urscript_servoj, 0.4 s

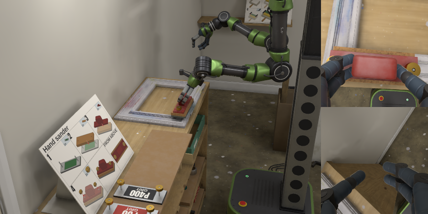R joints 26 -9 118 45 -63 105, 524 -342 1025, 49 -13 -86, -73 -61 -32, 28, tips 0 -24 145, 12 22 146, -12 22 147. L joints 21 -12 114 47 -92 63, 468 255 959, 48 -1 -88, -2 -100 0, 58, tips 0 38 145, 12 -38 146, -12 -37 146. Torso joints 756. Base. Camera 64 1941 1781, 27 -85 -45, -96 -28 -3
servoj([0.4459, -0.1644, 2.0616, 0.7780, -1.0956, 1.8409]) # right
rq_move(197) # right
set_thumb([0.000, -0.024, 0.145]) # right
set_index([0.012, 0.022, 0.146]) # right
set_middle([-0.012, 0.022, 0.147]) # right
servoj([0.3633, -0.2161, 1.9892, 0.8259, -1.6008, 1.1060]) # left
rq_move(137) # left
set_thumb([0.000, 0.038, 0.145]) # left
set_index([0.012, -0.038, 0.146]) # left
set_middle([-0.012, -0.037, 0.146]) # left
set_torso([0.756])
set_base([0.000, 0.000, 0.0000])

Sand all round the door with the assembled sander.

set_index([0.012, 0.022, 0.147]) # right
set_middle([-0.012, 0.021, 0.146]) # right
servoj([-0.0336, -0.2786, 2.0197, 0.7237, -1.3043, 1.3615]) # left
rq_move(168) # left
set_thumb([0.000, 0.009, 0.137]) # left
set_index([0.012, -0.012, 0.141]) # left
set_middle([-0.012, -0.014, 0.142]) # left
